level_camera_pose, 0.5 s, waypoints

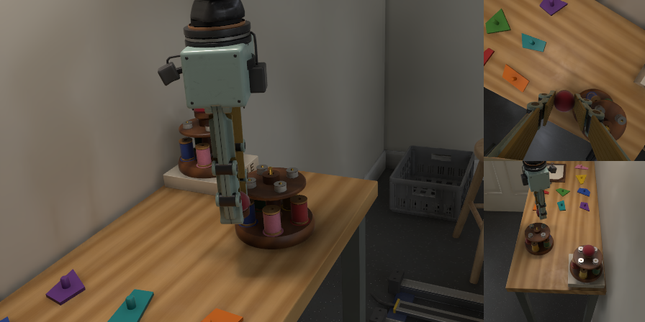R -47 375 729, -1 100 -1, 14 1 99, 45. Camera 487, -4 39 92, 100 9 0
R488594432499600499514501599045

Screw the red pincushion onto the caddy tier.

R501581452500600500496500600036
